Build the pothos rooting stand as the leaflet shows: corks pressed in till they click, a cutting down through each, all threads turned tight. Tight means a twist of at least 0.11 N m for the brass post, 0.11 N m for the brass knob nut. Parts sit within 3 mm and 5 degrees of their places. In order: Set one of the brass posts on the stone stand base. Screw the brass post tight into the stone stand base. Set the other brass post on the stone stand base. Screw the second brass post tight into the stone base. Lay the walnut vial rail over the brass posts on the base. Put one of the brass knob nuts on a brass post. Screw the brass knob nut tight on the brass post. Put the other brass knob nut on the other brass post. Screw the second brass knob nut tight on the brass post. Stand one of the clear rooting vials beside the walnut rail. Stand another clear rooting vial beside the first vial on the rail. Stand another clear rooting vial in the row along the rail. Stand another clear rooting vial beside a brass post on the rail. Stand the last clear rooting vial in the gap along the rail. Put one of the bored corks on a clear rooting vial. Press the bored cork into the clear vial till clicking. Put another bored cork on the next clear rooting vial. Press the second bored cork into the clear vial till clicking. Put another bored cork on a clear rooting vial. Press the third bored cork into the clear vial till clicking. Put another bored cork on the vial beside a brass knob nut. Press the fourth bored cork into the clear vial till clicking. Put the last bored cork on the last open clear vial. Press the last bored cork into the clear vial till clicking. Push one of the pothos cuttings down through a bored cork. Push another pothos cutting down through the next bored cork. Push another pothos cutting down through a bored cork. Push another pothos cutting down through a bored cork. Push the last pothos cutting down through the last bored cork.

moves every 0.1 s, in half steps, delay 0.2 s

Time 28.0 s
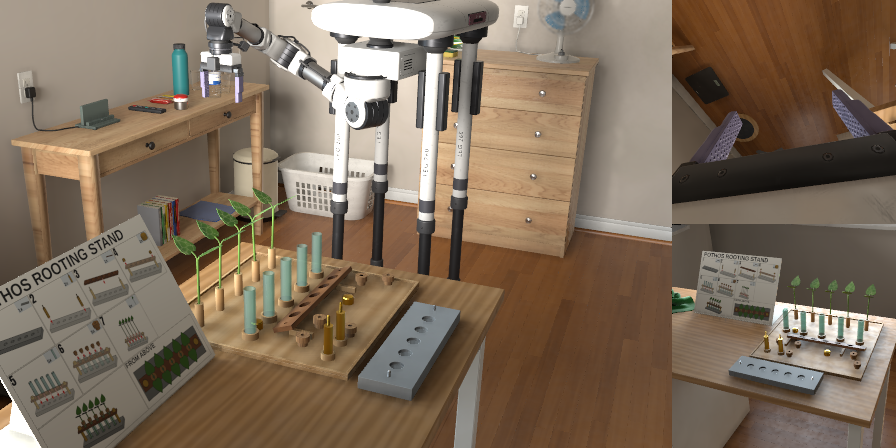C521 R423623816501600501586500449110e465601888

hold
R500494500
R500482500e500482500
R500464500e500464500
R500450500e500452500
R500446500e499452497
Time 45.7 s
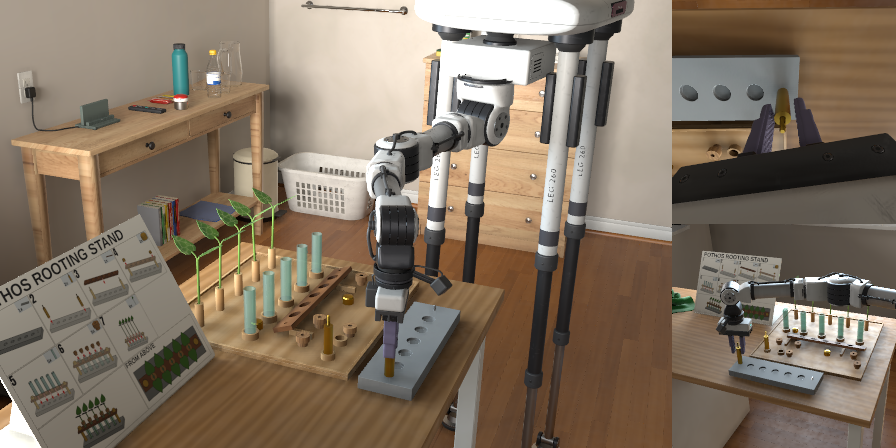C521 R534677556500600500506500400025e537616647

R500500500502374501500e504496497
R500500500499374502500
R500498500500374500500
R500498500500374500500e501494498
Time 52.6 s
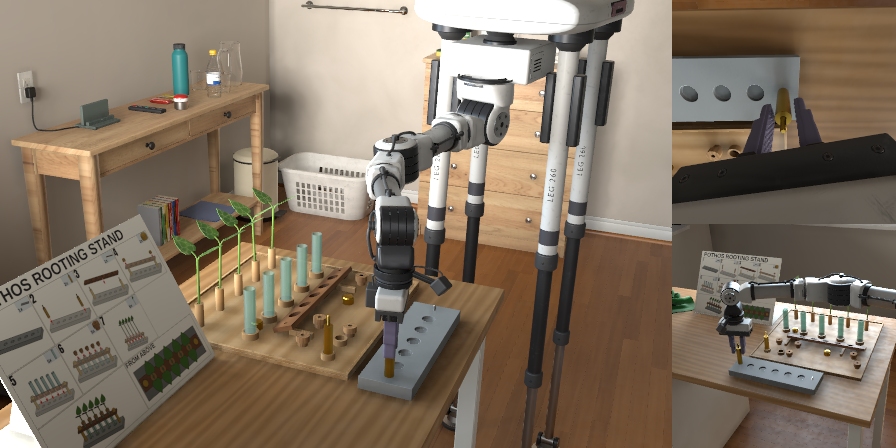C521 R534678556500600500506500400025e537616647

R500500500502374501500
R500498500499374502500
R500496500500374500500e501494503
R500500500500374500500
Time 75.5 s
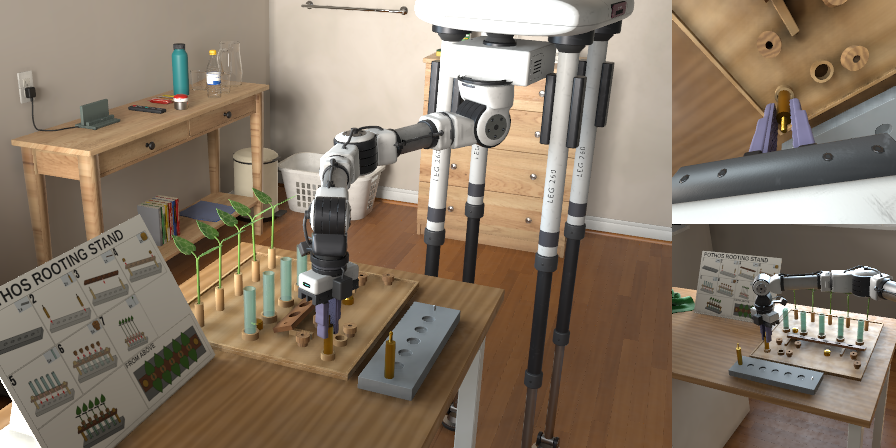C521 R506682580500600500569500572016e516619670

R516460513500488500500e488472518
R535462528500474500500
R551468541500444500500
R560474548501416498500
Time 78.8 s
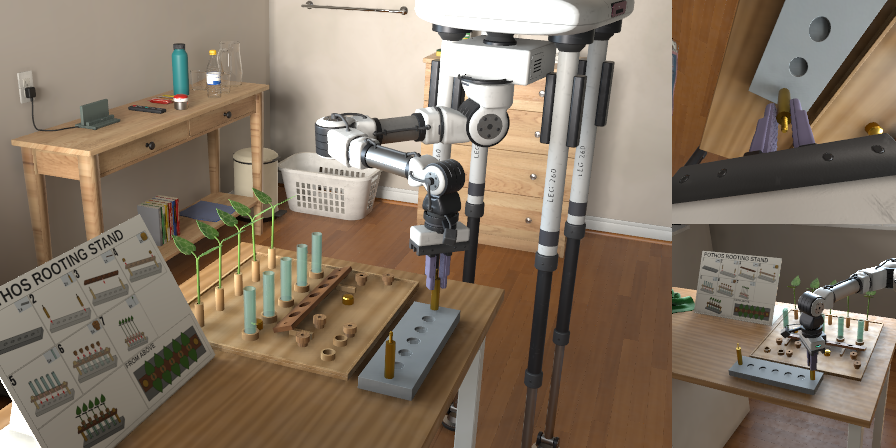C521 R560676623500600500406500467016e505617695

R499506502500568500500
R499506502500596500500
R499506502500610500500
R501506503500618500500e503514499
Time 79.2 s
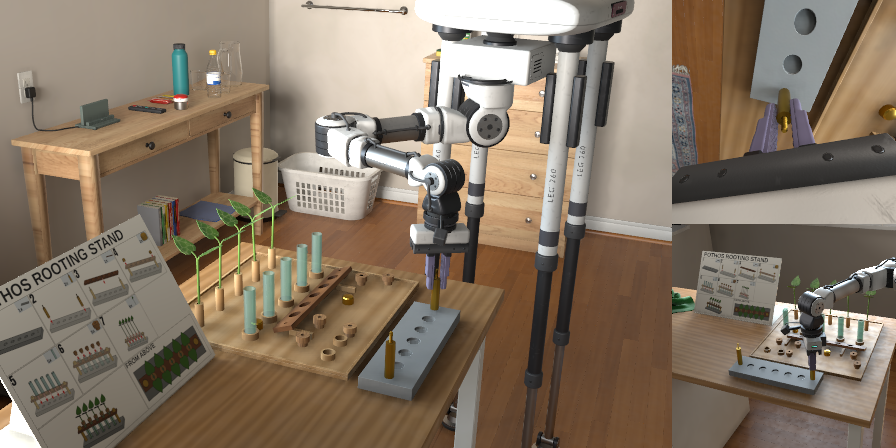C521 R560676623500600500400500505016e505617695

R502506501500620500500
R502506501500620500500e499508502
R502506501500620500500
R502506501500620500500
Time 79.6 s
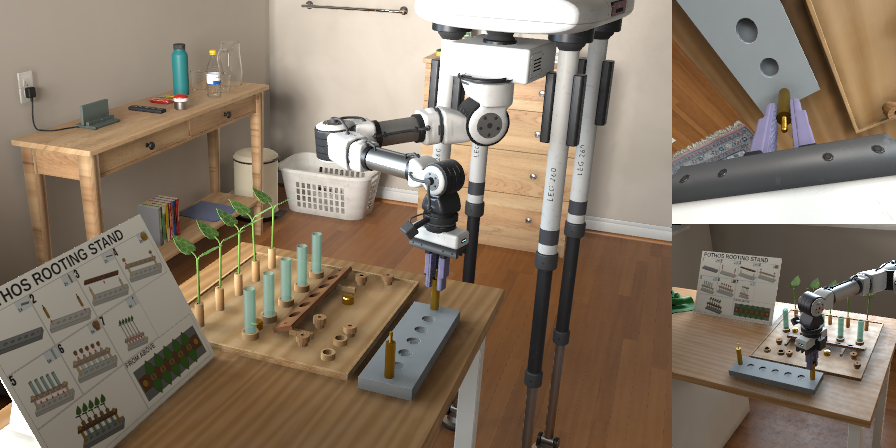C521 R559676623500600500436500577016e505619695

R502506501500620500500e502518501
R503506499500620500500
R503506499498620499500e501514503
R503506499498620499500
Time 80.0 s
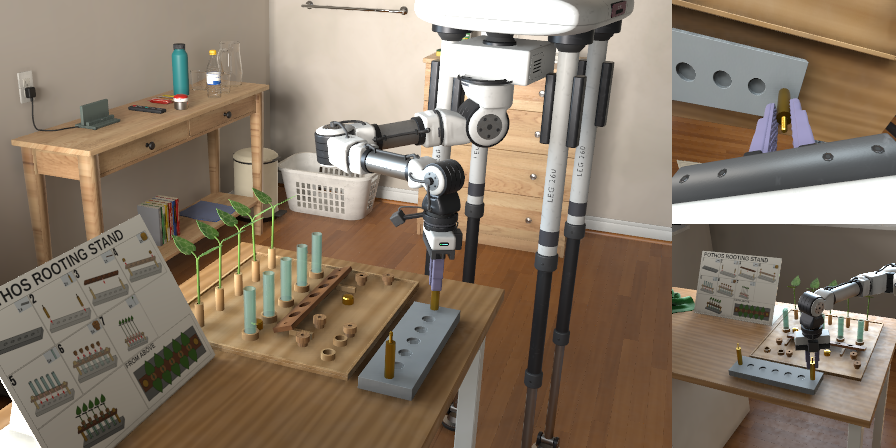C521 R559676623500600501524499597016e505622696

R504506497498620499500
R502506496498620499500e504524500
R502506496498620499500
R502506496498622499500e504520500
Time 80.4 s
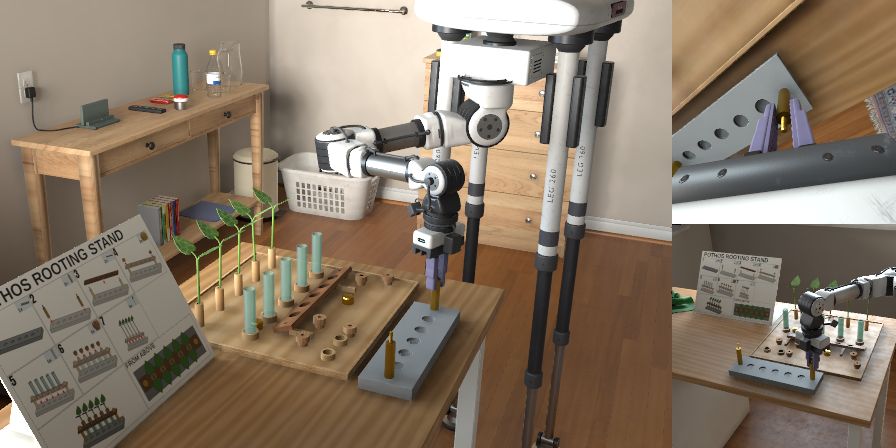C521 R560676623500600501588500547016e506626696

R502506496498622499500
R500506496498620499500e504520500
R500506496498620499500e501510503
R500506496497620501500e497486501
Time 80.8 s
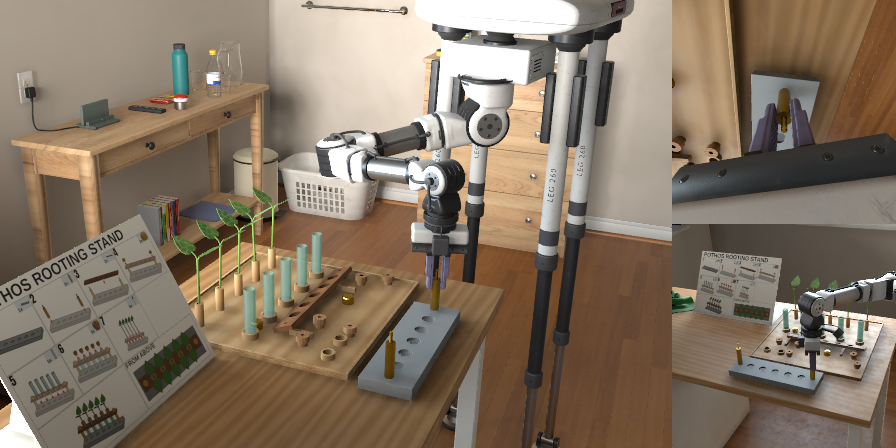C521 R560676623500600501594500466016e507630696

R499506497497620501500e496486503
R497506496499620502500
R497506496500620500500
R497506496500622500500e504522502
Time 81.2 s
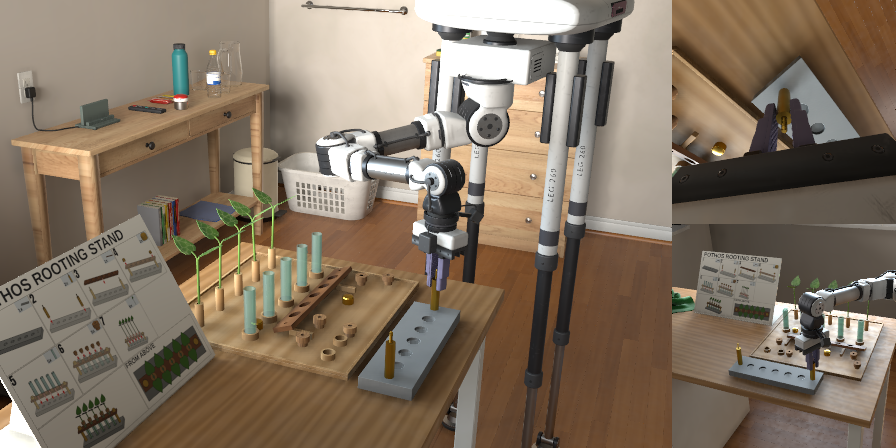C521 R560676623500600501548501412016e506628695

R496506498499620502500
R498506499499606502500
R498506499500588500500
R497506501500554500500
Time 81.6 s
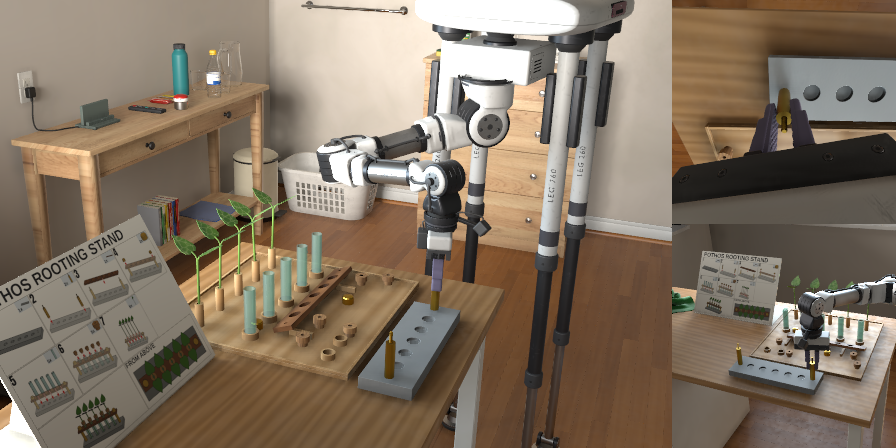C521 R560676623500600501470501405016e507633695

hold
R497506501
hold
R497508501500502500510
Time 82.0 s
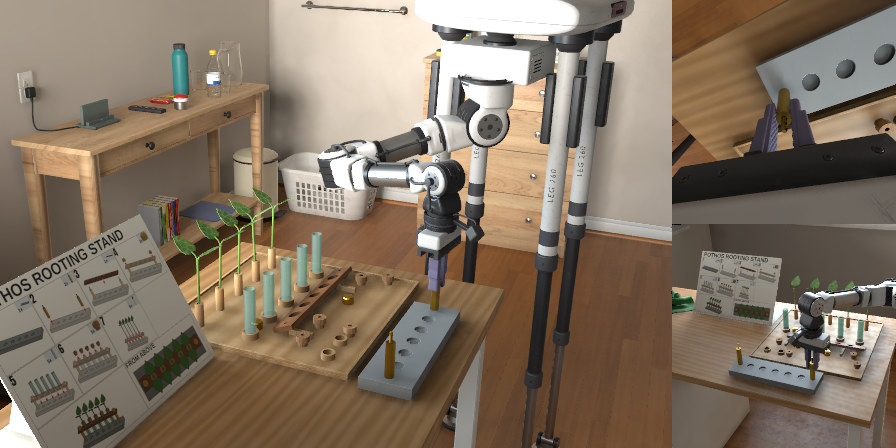C521 R560676623500600500449501414016e508635695

R497508501500502500509
hold
hold
hold
R500500500
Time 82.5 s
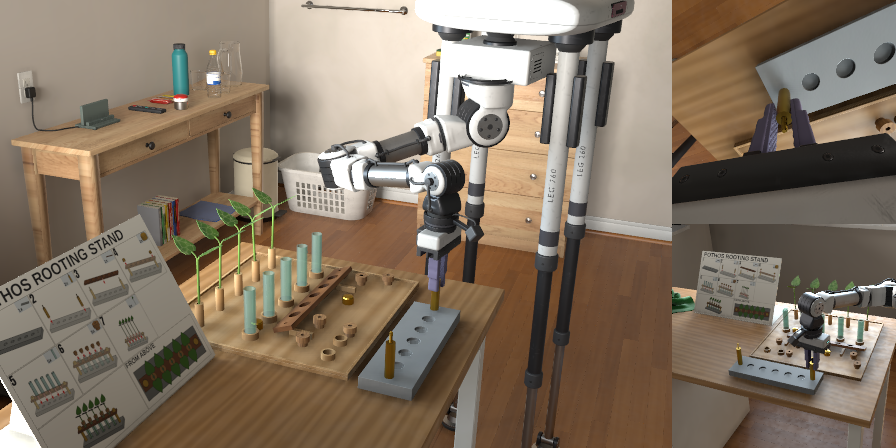C521 R560677623500600501448501415025e508635696

R500498500499494502500e498490499
R500498500500466500500e495482502
R500500500500432500500
R500500500500400500500
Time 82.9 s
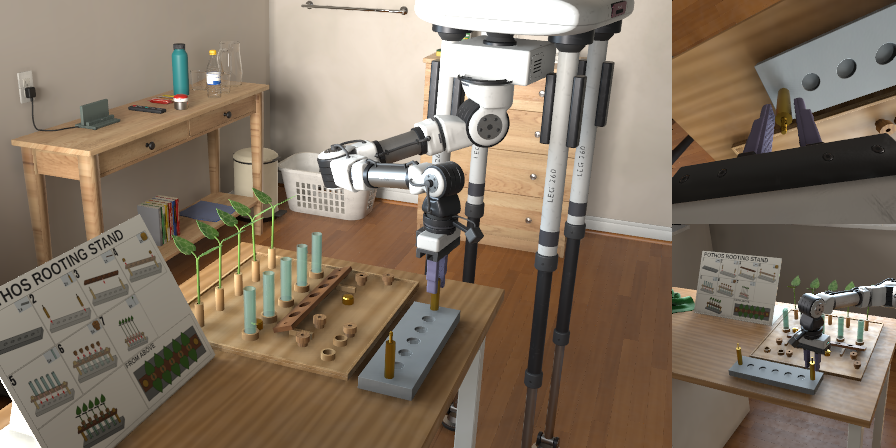C521 R560677623500600500456500410025e508634696

R500500500500382500500e496478500
R500500500500376500500
R500500500500374500500e496478498
R500500500500374500500
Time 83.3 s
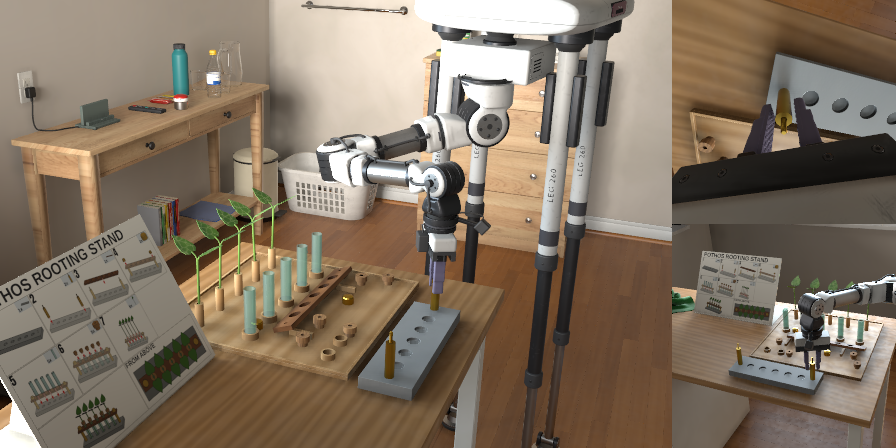C521 R560677623500600500530500405025e507630696

R501500498500374500500e497478496
R500500500500374500500
R500500500500374500500e496474500
R500500500500374500500
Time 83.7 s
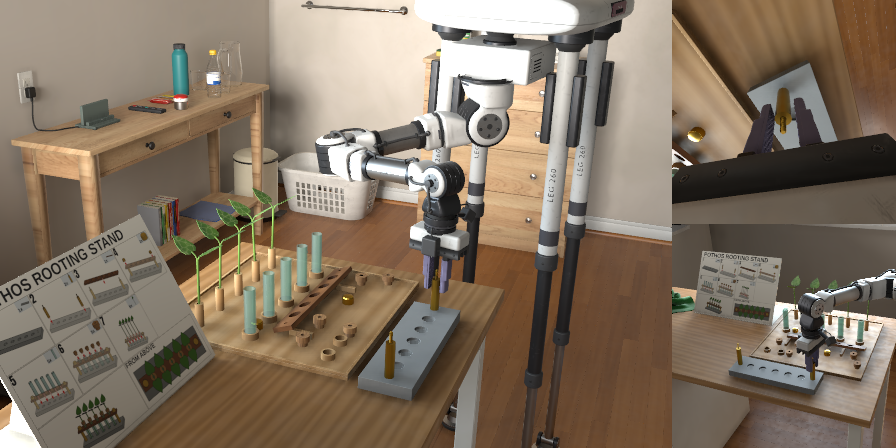C521 R560677623500600500593500463025e506626696

R500500500500374500500
R500500500500372500500e498484499
R500500500500372500500
R500500500499374502500
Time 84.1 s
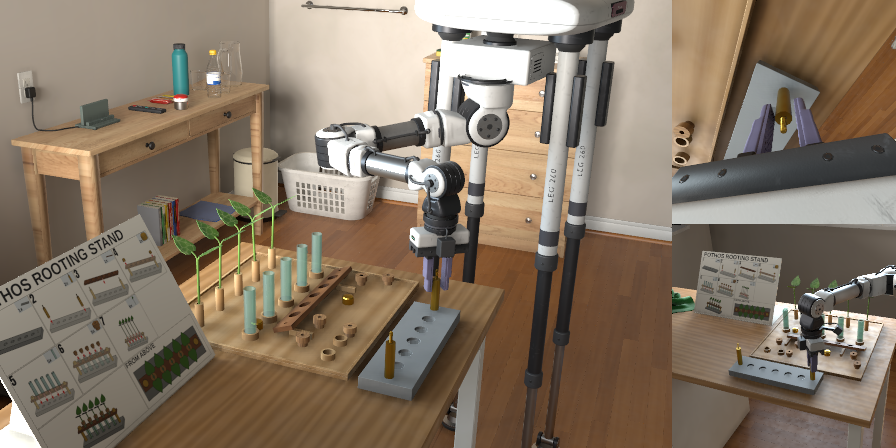C521 R560677623500600500587500549025e505622696

R500500500500374500500e498482499
R500500500500374500500
R500500500500374500500
R502500501499374502500e501490498
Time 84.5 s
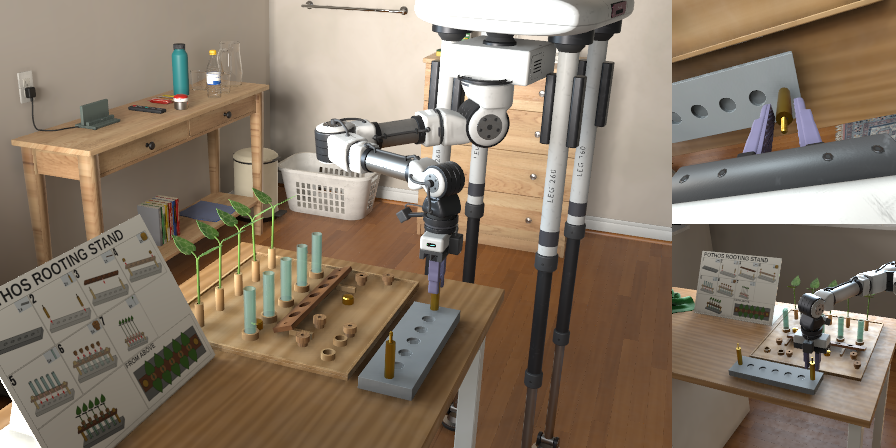C521 R560677623500600501517499599025e505619695

R500500500499374502500
R501500498500374500500e498482499
R500502500500374500500
R500498500500374500500
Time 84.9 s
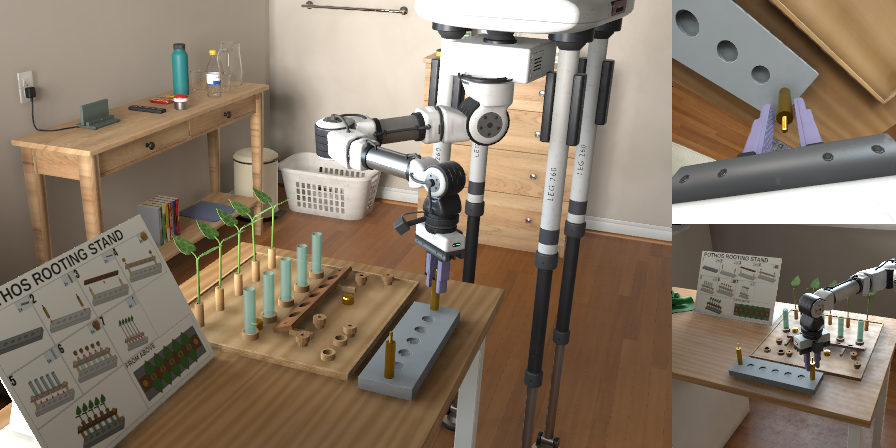C521 R560678623500600500435500576025e505617695

R500498500500376500500e501492498
R500500500500388500500
R500500500500406500475
R500500500500444500500
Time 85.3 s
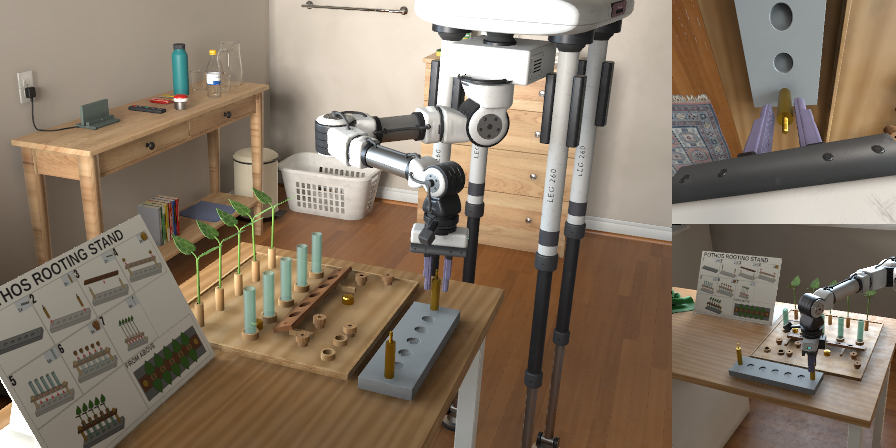C521 R560677623500600500400500501025e505615695

R500500500500478500500
hold
hold
hold
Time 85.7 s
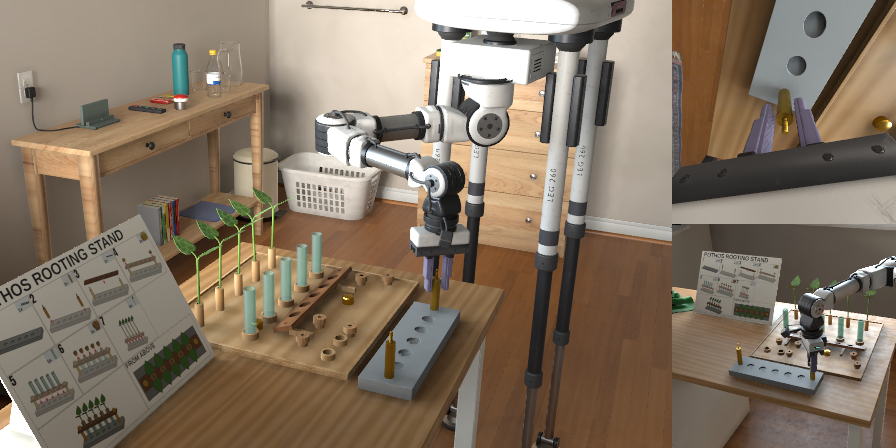C521 R560677623500600500403500476016e505615695

R502500501500506500500e502494496
R502500501500532500500e502496496
R502500501500564500500
R502500501500592500500e501506498
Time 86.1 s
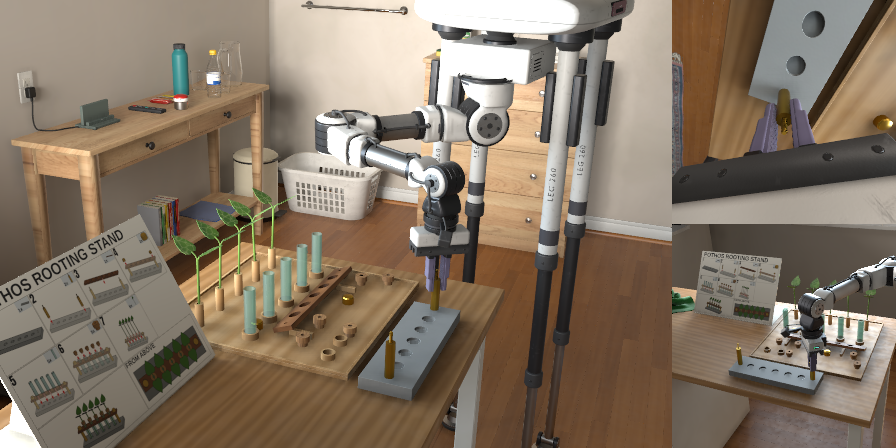C521 R560677623500600500401500484016e505614695

R502500501500610500500
R503500499500618500500e501510498
R503500499500618500500
R503500499500618500500e501508498
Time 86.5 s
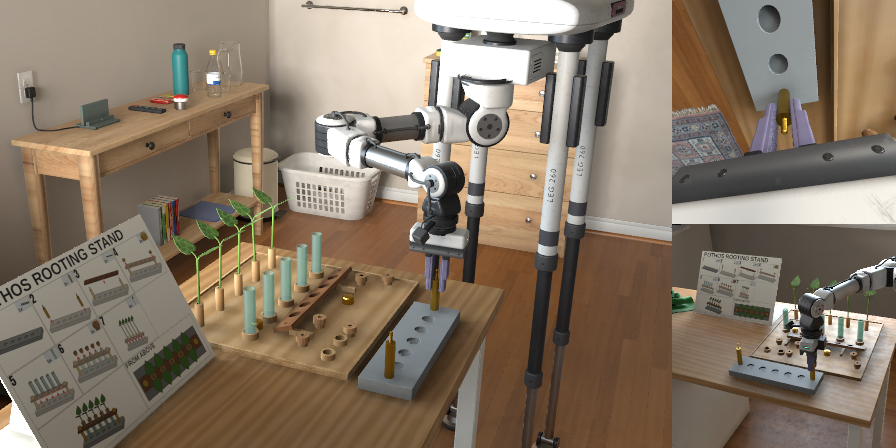C521 R560677623500600501415499552016e505616695

R503500499500620500500
R503500499498620499500e499506502
R503500499498618499500
R503500499500618500500
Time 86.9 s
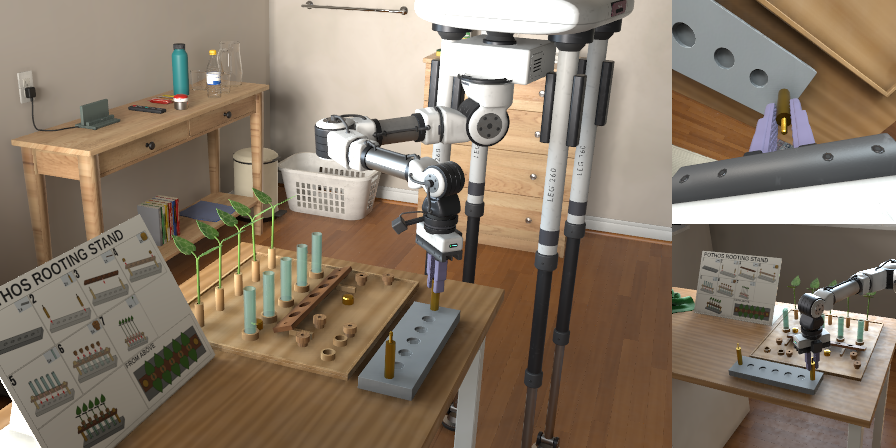C521 R560677623500600501481499598016e505618695

R504500497498620499500e503514499
R504500497498620499500
R504500497498618499500e503512499
R504500497498618499500
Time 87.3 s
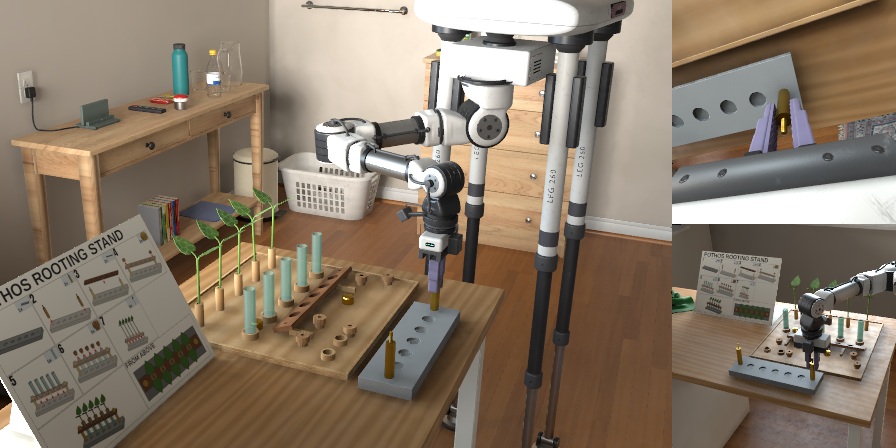C521 R560677623500600501559500581016e505620696

R504500497498620499500e504516497
R504500497498620499500
R502500496498618499500e503514499
R502500496498618499500
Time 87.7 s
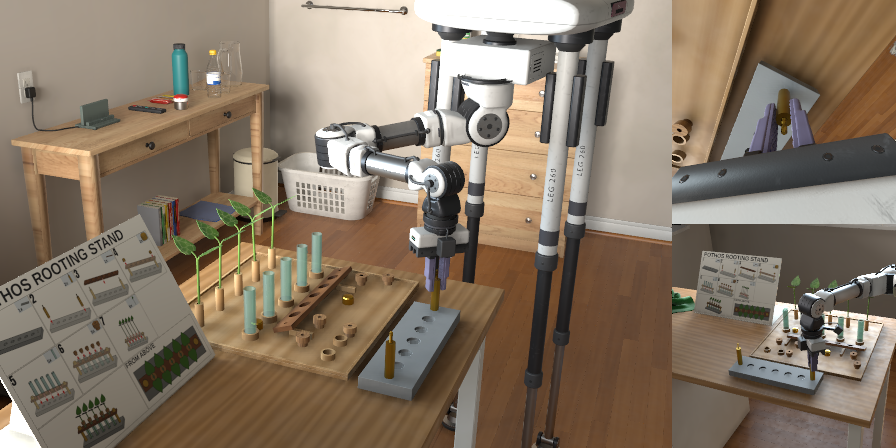C521 R560677623500600501599500512016e506624696

R502500496498620499500
R502500496500620500500e503518499
R502500496500620500500
R501500498500618500500
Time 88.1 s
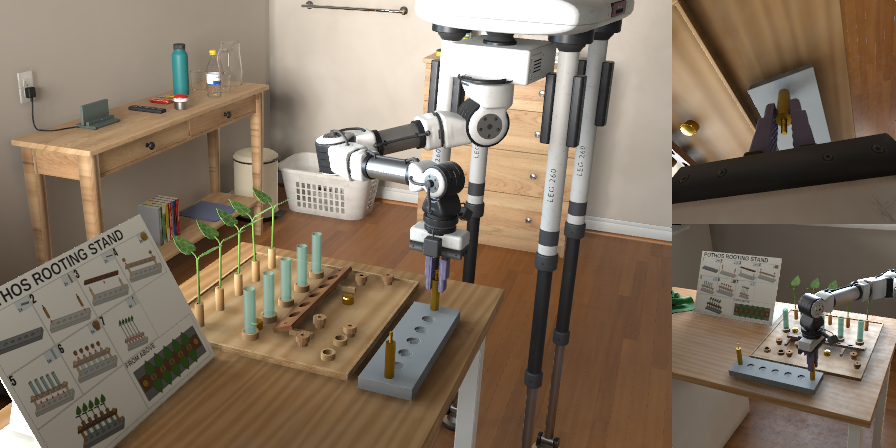C521 R560677623500600501576501435016e506627696

R501500498500618500500e505522498
R501500498500620500500
R501500498500618500500e505520498
R501500498500604500500
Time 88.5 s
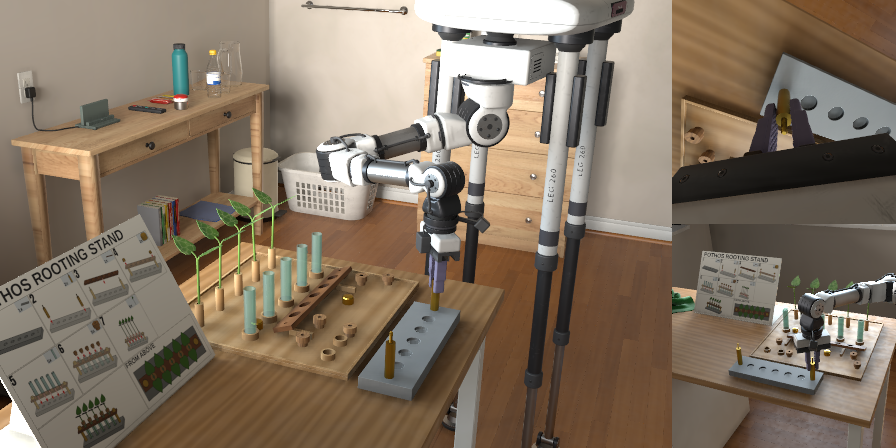C521 R560678623500600501504501400016e507632696

R500500500500586500500e502510501
R500500500500552500500
hold
hold
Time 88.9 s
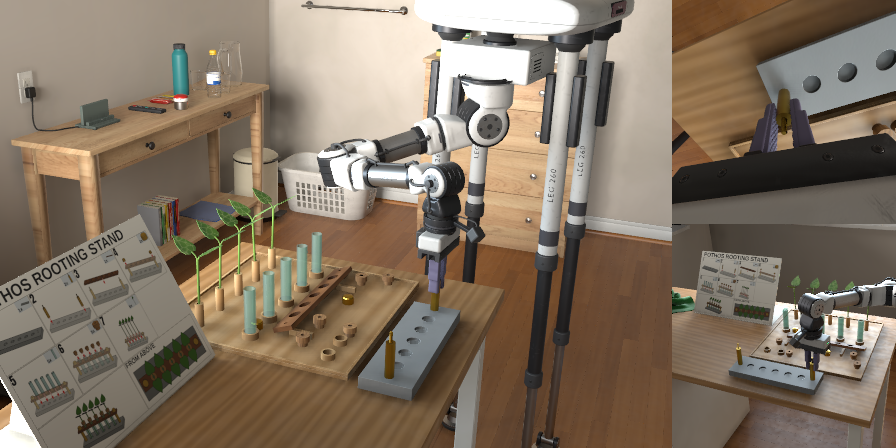C521 R560678623500600501447501415016e508634696

R500500500500500500500
R500500500500500500510
R500500500500500500509
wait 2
R500500500500494500500
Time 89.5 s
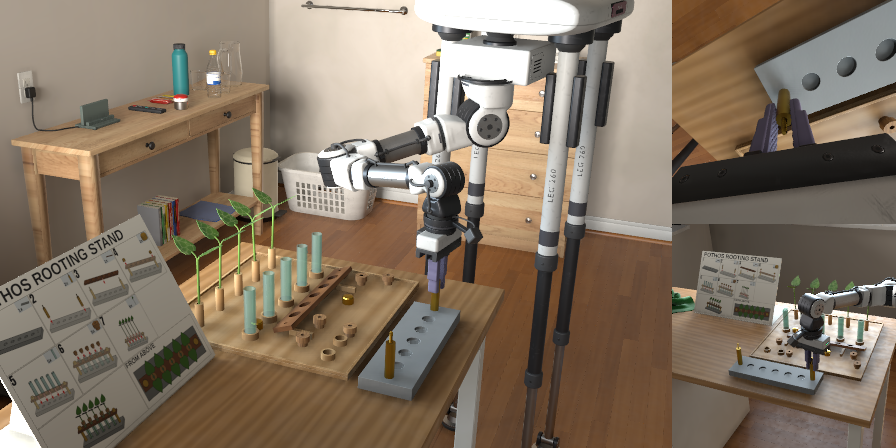C521 R560678623500600500445501416026e508634696

R500500500500466500500
R500500500500432500500
R500500500500402500500e496480500
R500500500500384500500
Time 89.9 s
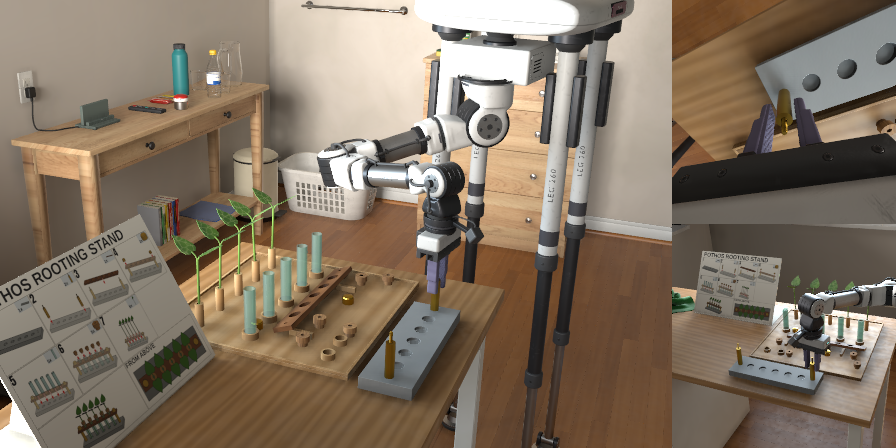C521 R560678623500600500466501406025e507633696

R500500500499376502500e493472501
R500500500500374500500
R500500500500372500500
R500500500500372500500e497482501
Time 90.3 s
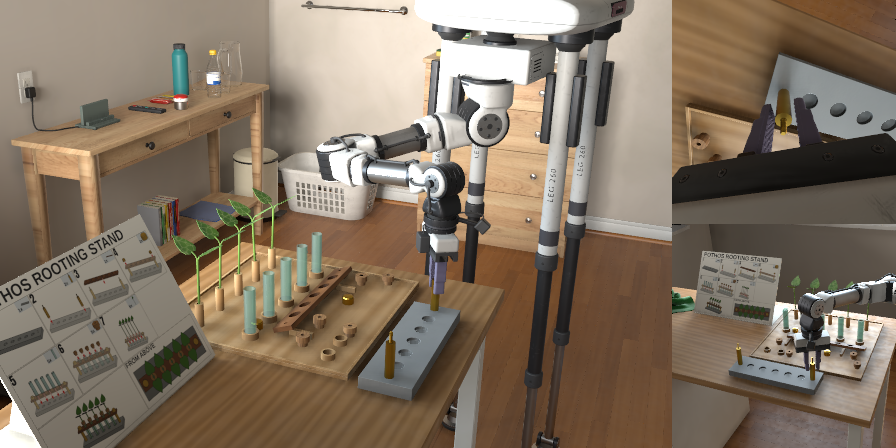C521 R560678623500600500537500407025e506628696

R500500500500374500500
R500500500500374500500e496474500
R500500500500374500500
R500500500500374500500
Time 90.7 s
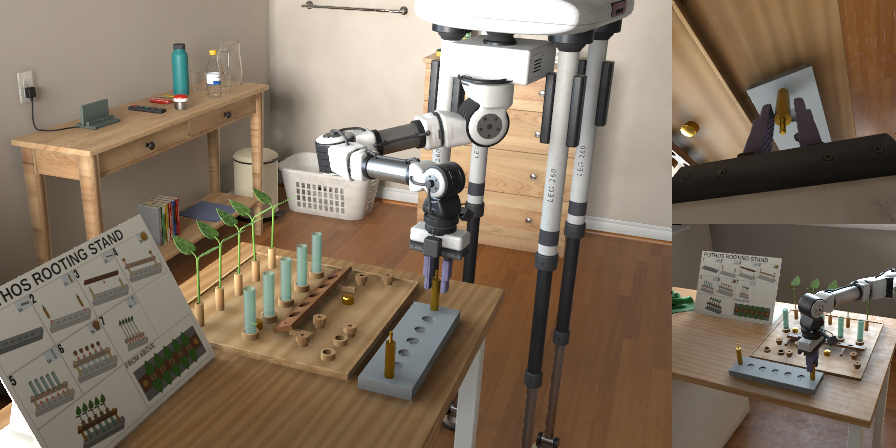C521 R560678623500600500596500471025e506625696

R500500500500374500500e497482501
R500500500500374500500
R500500500499374502500
R500500500499374502500e498484499
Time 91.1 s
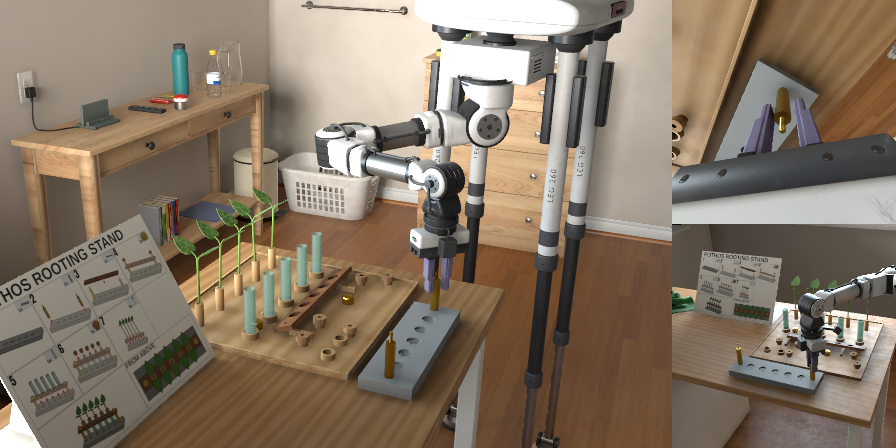C521 R560678623500600500583499556025e505621696

R500500500500374500500
R500498500500374500500
R500500500500374500500e501488498
R500500500499372502500
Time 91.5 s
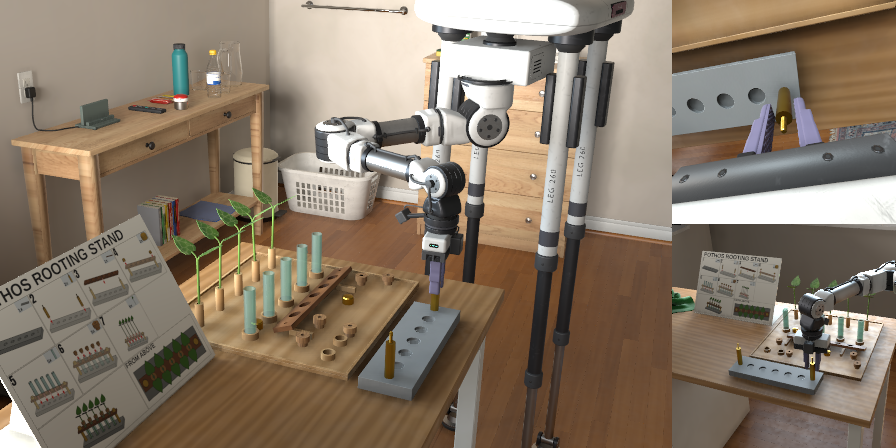C521 R560678623500600501510499600025e505619695

R500500500500372500500
R500500500500374500500e499488497
R498500499500374500500
R500500500500376500500e501488498
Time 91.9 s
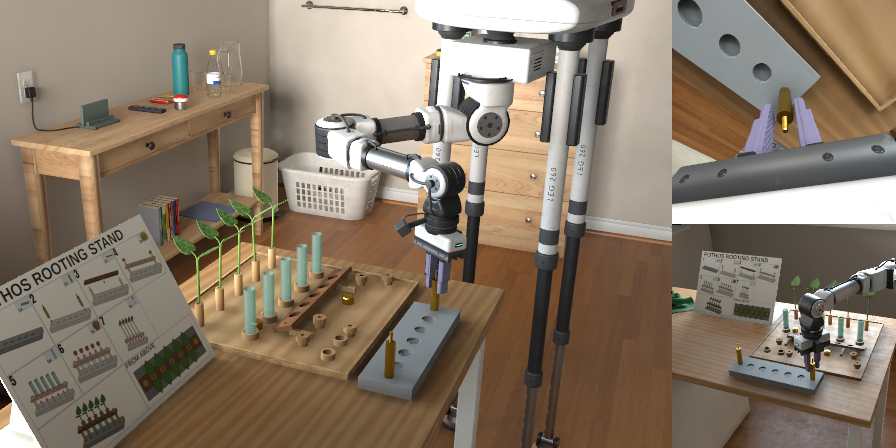C521 R560678623500600501429500570025e505616695

R501498498500388500500
R500500500500408500475
R500504500500444500500
hold
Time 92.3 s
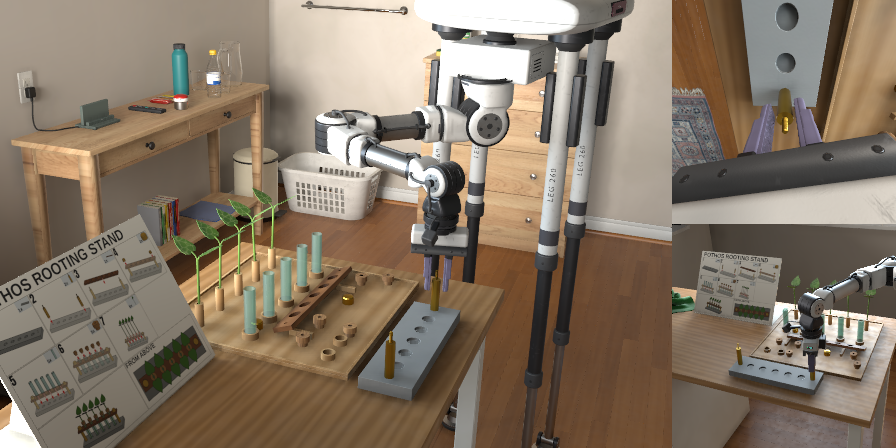C521 R560678623500600501400500496025e505615695

hold
hold
hold
R502500501500506500500
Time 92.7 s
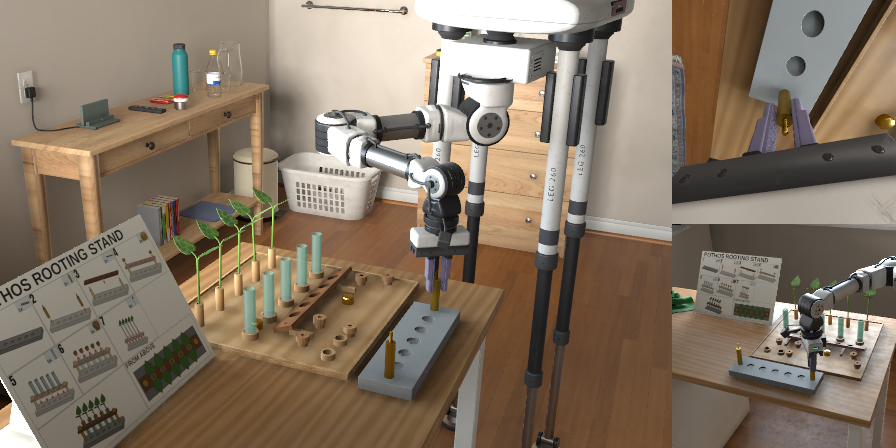C521 R560678623500600501402500479016e505615695

R502500501500534500500e501498498
R502500501500568500500
R502500501500600500500e501506498
R502500501500618500500
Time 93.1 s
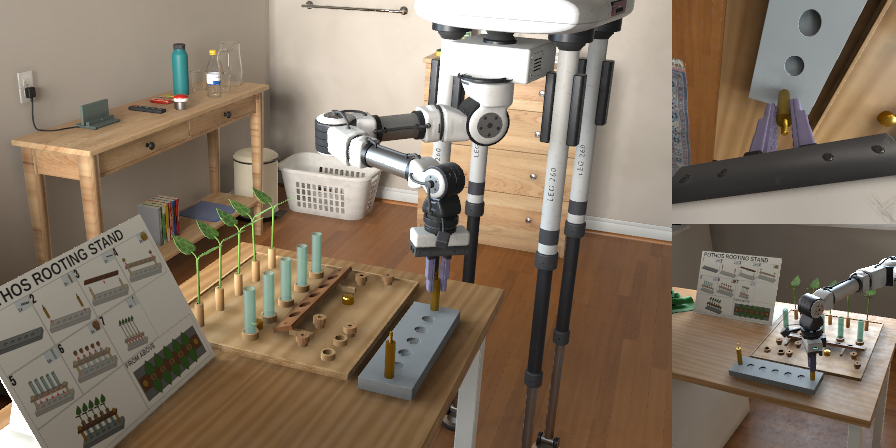C521 R560678623500600501400500494016e505615695

R502500501500626500500e500508500
R504500502500626500500
R504500502500626500500e499506502
R504500500500628500500
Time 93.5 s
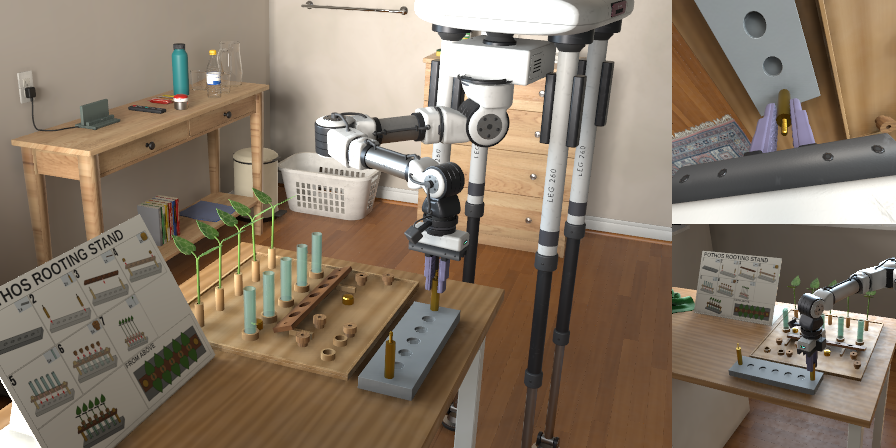C521 R559678623500600501427499568016e505617695

R504500500500628500500
R504500500498628499500e503514499
R505500498498628499500
R505500498500628500500e501510498
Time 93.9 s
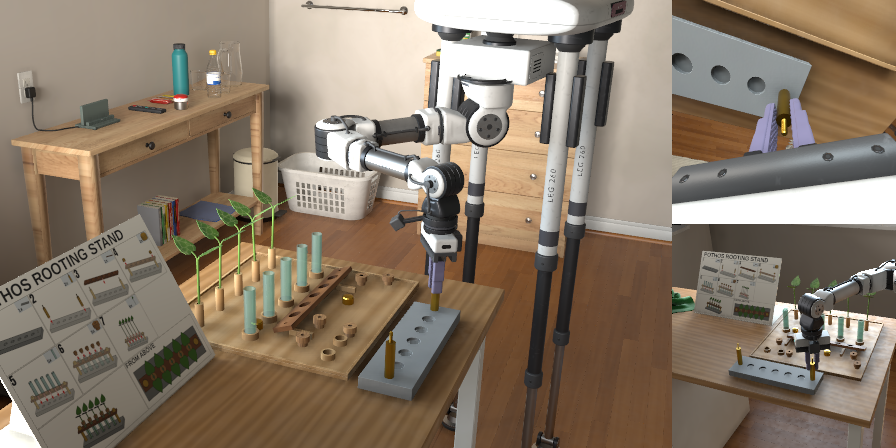C521 R559678623500600501506499600016e505619696

R504500497498628499500
R504500497498628499500e503516499
R504500497498628499500
R503500495498628499500e505516496
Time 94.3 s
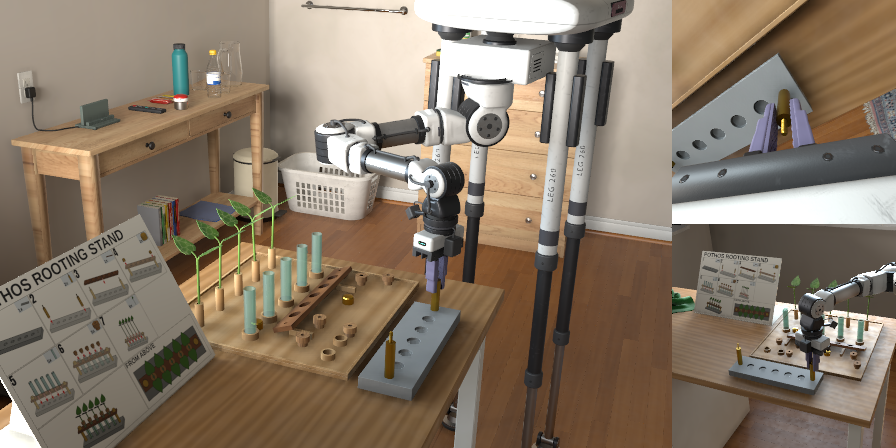C521 R560678623500600501581500558016e505622696

R503500495498628499500
R502500496498628499500e503514499
R500500496498628499500
R500500496500628500500
